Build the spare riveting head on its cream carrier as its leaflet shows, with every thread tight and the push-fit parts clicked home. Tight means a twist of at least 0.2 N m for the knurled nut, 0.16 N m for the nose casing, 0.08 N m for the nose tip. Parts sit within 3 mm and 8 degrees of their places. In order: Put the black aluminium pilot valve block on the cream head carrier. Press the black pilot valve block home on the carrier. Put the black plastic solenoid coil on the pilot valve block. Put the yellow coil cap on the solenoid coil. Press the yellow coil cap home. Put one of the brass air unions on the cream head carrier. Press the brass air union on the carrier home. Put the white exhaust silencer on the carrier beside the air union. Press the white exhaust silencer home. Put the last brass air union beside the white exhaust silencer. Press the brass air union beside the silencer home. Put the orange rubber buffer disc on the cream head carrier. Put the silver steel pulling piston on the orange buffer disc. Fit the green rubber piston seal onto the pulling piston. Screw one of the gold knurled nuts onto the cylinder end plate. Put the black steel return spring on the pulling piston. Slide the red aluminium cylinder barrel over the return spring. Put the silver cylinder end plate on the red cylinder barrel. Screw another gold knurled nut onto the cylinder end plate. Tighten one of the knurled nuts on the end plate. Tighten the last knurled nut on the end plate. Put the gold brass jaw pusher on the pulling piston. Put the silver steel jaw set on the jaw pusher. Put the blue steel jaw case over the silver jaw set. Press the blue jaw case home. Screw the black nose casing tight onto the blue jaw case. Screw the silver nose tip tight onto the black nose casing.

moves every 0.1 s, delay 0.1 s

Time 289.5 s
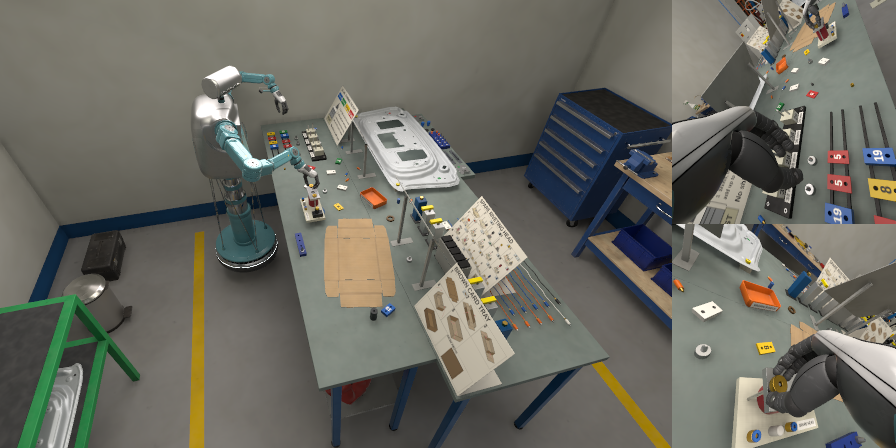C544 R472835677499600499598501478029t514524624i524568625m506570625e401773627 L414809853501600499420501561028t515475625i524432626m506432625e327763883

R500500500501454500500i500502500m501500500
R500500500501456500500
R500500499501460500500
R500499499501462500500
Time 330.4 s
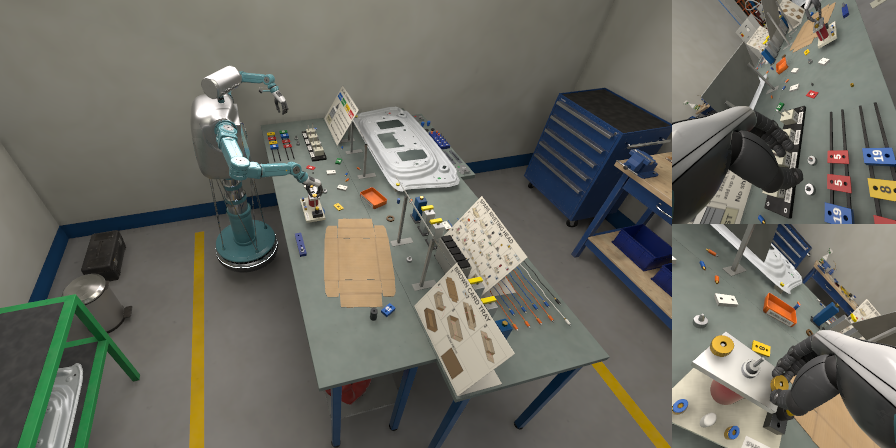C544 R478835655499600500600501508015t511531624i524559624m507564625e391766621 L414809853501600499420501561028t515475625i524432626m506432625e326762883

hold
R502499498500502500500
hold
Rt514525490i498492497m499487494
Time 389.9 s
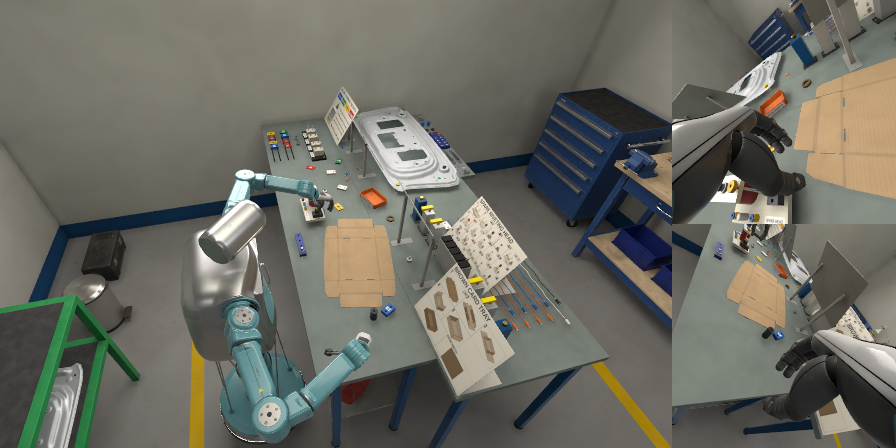C544 R527808403500600500542500591040t515519624i524574625m507574625e464764335 L496826603500600501423501436042t515481625i524425626m507425625e404769596

L522508450499508500500
L522510450499508501500
L522509450500508500500
L522509449500509500500
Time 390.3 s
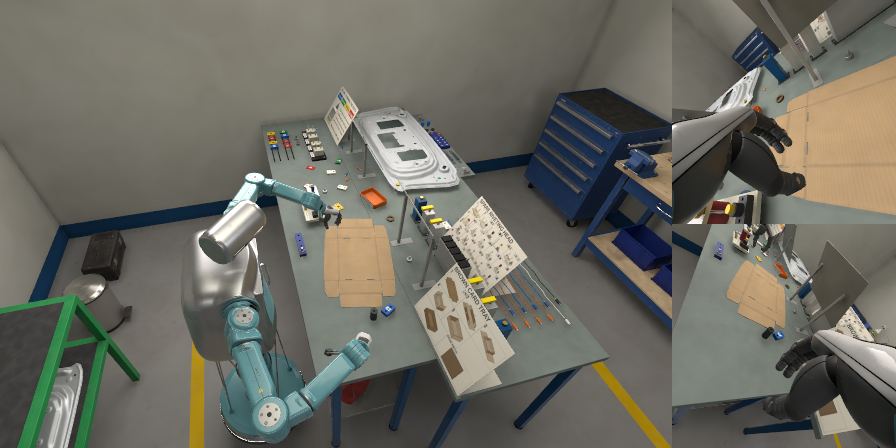C544 R527808403500600500542500591040t515519624i524574625m507574625e464764335 L505829582500600500416500446042t515481625i524425626m507425625e416773595

L522509449500509500500
L522509449500508500500
L521509450500508500500e535513485
L521509450500508500500e535510483
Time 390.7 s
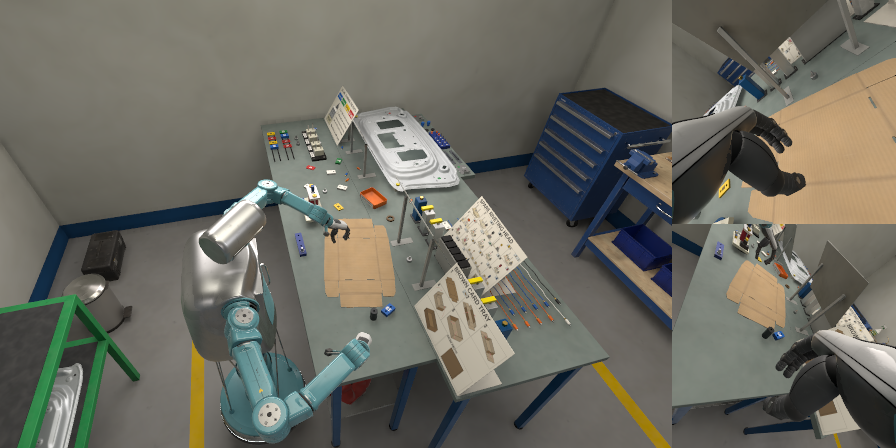C544 R527808403500600500542500591040t515519624i524574625m507574625e464764335 L514833560500600500410500456042t515481625i524425626m507425625e430780590

L522509450500509500500e535510481
L522509449500509500500e535512478
L522509449500508499500e534512475
L522508450500508499500
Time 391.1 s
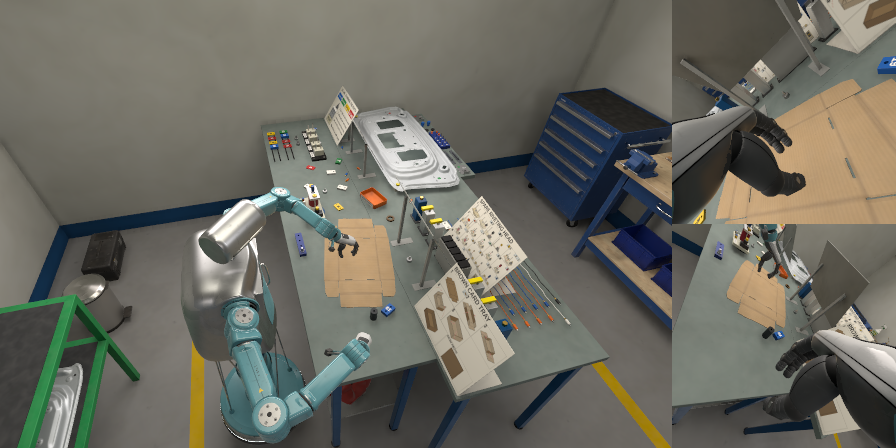C544 R527808403500600500542500591040t515519624i524574625m507574625e464764335 L523837539500600500405500468042t515481625i524425626m507425625e445784580

L521508450500508500500
L521509449499509500500
L521509449499509500500
L522509450500508500500e528505464
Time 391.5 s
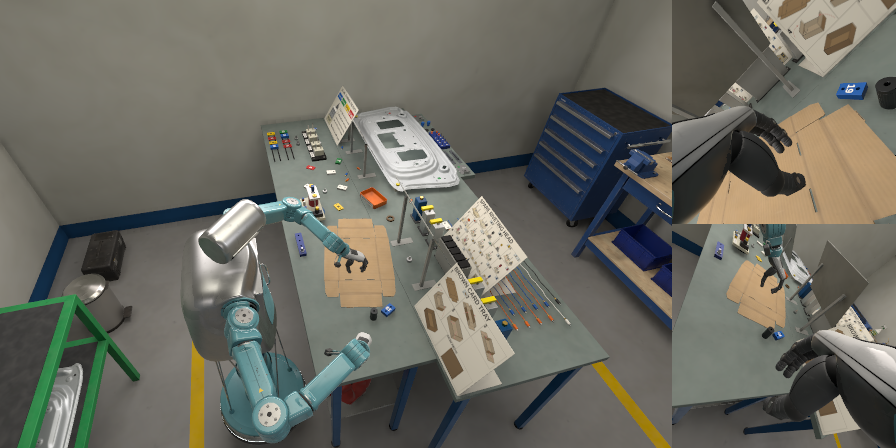C544 R527808403500600500542500591040t515519624i524574625m507574625e464764335 L532840518499600500402499480042t515481625i524425626m507425625e458789567

L522509450500508499500e526503462
L522509449500508499500e523503460
L521508450500508499500e521503457
L521508451500508499500e518502456
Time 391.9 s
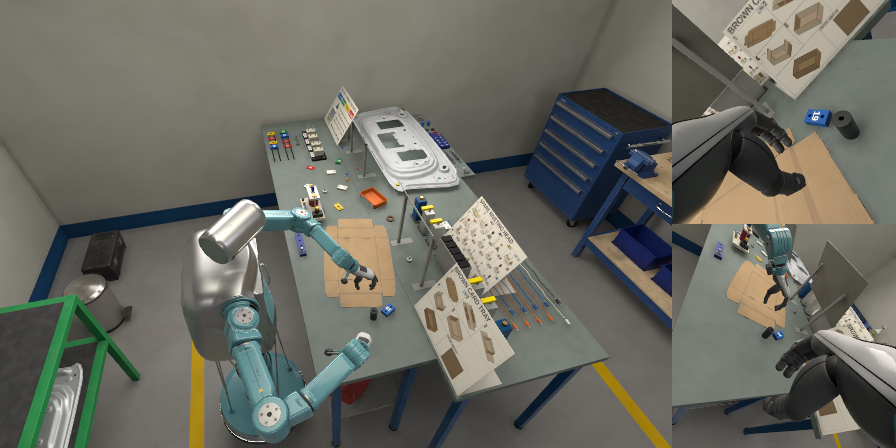C544 R527808403500600500542500591040t515519624i524574625m507574625e464764335 L541844497500600500400500491042t515481625i524425626m507425625e468790549

L519507456500508499500
L516506463500507499500
L512504474
L507502483499503500500
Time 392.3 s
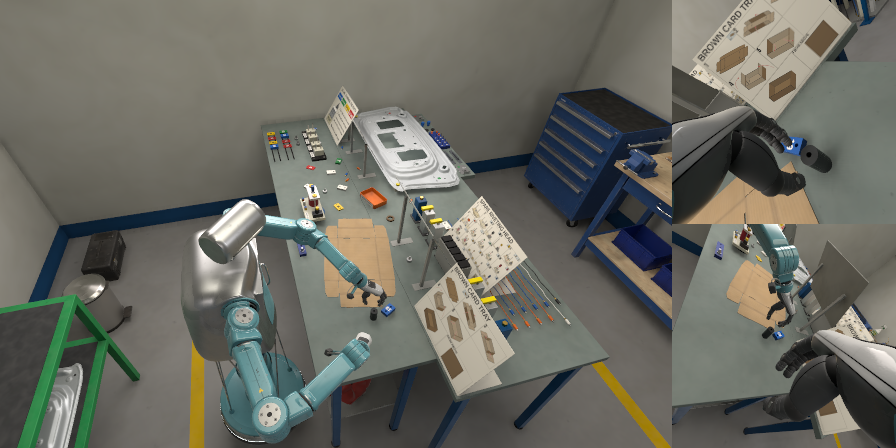C544 R527808403500600500542500591040t515519624i524574625m507574625e464764335 L548847480500600501400500500042t515481625i524425626m507425625e473790534

L503501492
hold
hold
L501506501
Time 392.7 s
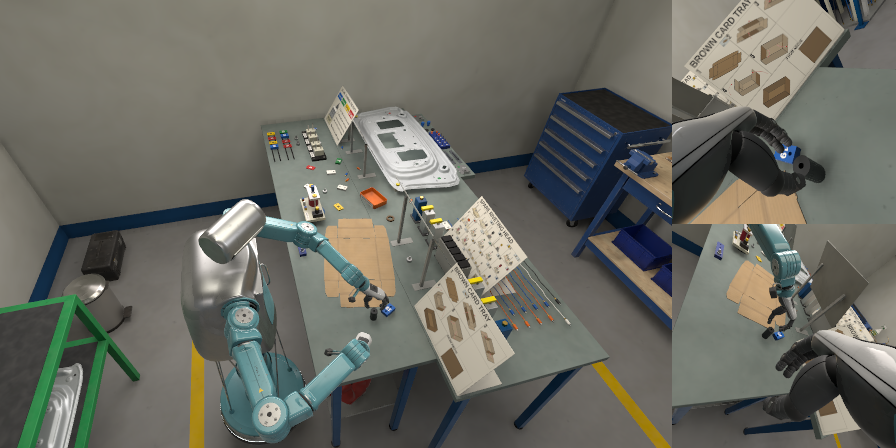C544 R527808403500600500542500591040t515519624i524574625m507574625e464764335 L549847479500600500400500502042t515481625i524425626m507425625e473790531

L501513501
L501521500
L500524499t500496500i500504500m500502500
L500521500t500493500i500506500m500508500
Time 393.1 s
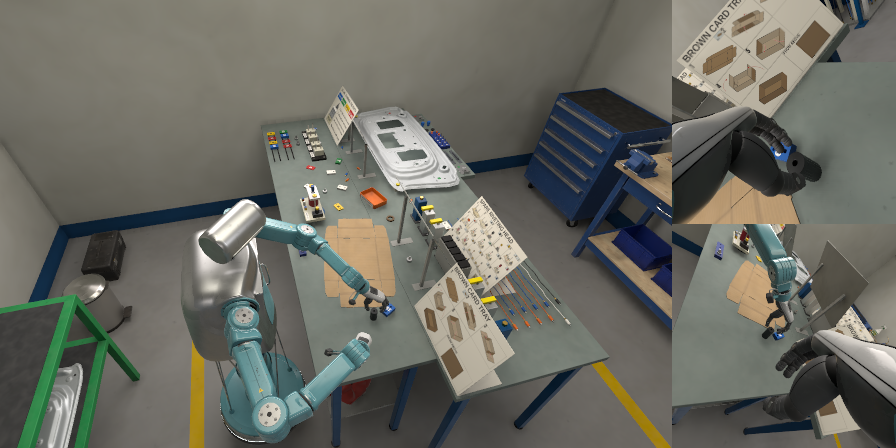C544 R527808403500600500542500591040t515519624i524574625m507574625e464764335 L549855479500600500400500502040t515481625i524426626m507425625e472794529

L500515501i500506500m500510500
Lt500494500i500506500m500505500
L500502500t500499500i500503500
L500500500500499499500t501495498i500502499m500501499
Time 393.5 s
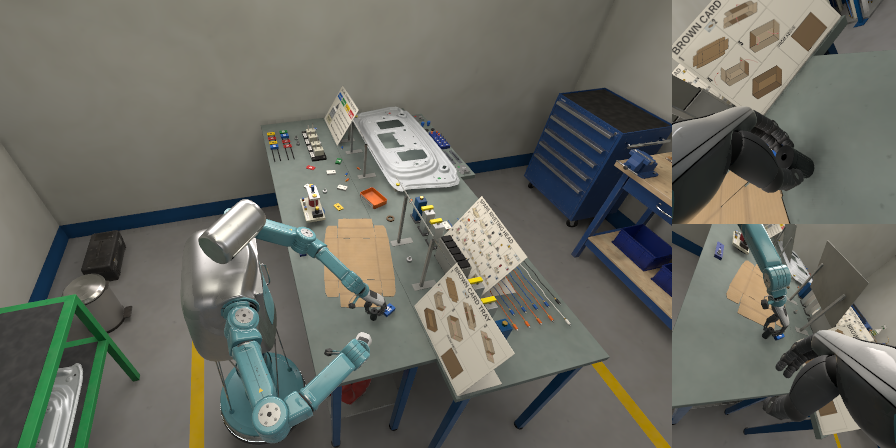C544 R527808403500600500542500591040t515519624i524574625m507574625e464764335 L549859479500600500400500502028t515475625i524433626m507433625e471795528

Lt501488497i499505498m499504498
Lt502483496i499507498m499506498
Lt501485496
Lt501485496i499509498m500507498
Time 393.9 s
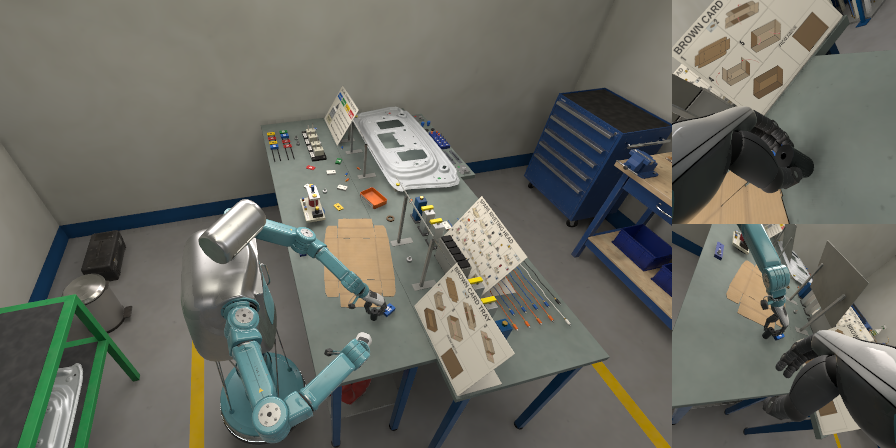C544 R527808403500600500542500591040t515519624i524574625m507574625e464764335 L549859479501600500400501501024t515473624i524432625m506434625e471795528

L500498500
L500493500
L499485501e504491507
L497478504
L492473512
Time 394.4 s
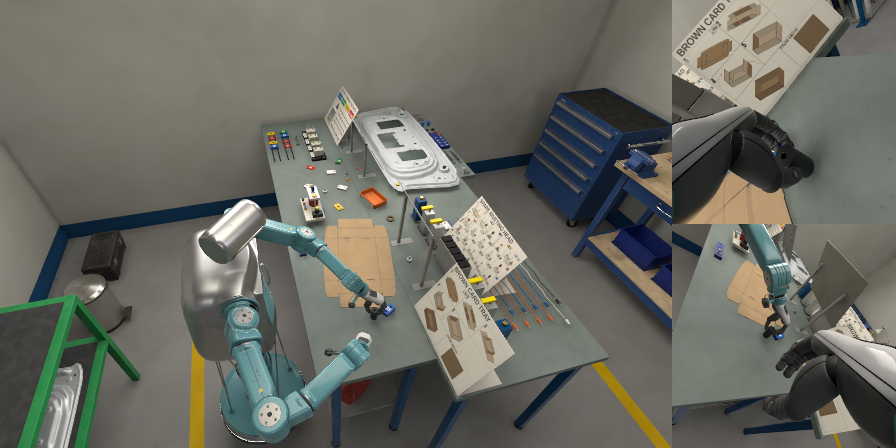C544 R527808403500600500542500591040t515519624i524574625m507574625e464764335 L549855479501600500400501501024t515473624i524433625m506434625e472793531

L486471519500499501500t501482495i498511497m500508497
L480472528500498501500
L475476536
L471479541500498500500i499510497e483492549
